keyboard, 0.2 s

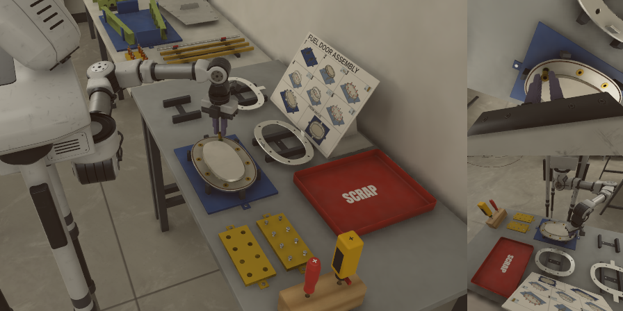R -38 859 1222, 0 100 0, 90 0 -44, 16. Base. Camera 1788, 1 62 79, 100 -1 0

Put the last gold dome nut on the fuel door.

> f1 x16
